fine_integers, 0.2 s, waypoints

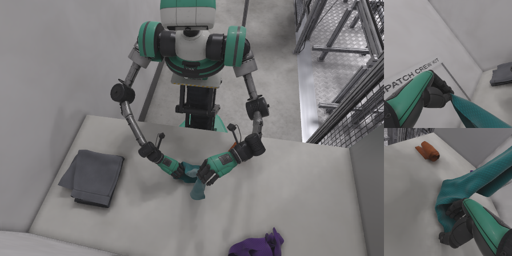R 523 -26 857, 0 3 -100, 24 97 3, 46, tips 15 17 124, 21 77 125, 4 78 125, -12 78 122, -27 80 109. L 627 147 1181, 41 -53 -75, -47 58 -66, 0, tips 15 -45 124, 22 -52 126, 4 -46 123, -13 -47 122, -28 -49 109. Base. Camera 855 219 1950, -47 -16 -87, -20 98 -8
52298,-2602,85656,-3756,-31125,-407,4570,1500,1692,12416,2060,7744,12510,399,7781,12539,-1232,7782,12164,-2742,8007,10923,62713,14690,118054,-9008,25912,-9891,0,1457,-4530,12369,2172,-5182,12613,422,-4568,12302,-1288,-4726,12183,-2788,-4919,10902,0,0,0

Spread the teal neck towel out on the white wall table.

52333,-2605,85464,-3759,-31130,-397,4583,1511,1660,12420,2060,7751,12508,397,7745,12493,-1235,7764,12162,-2708,8042,10907,62704,14691,118067,-9004,25912,-9888,0,2073,-8189,10160,1851,-2696,11414,493,-3999,11976,-1286,-4783,12190,-2777,-4987,10900,-1,2,1
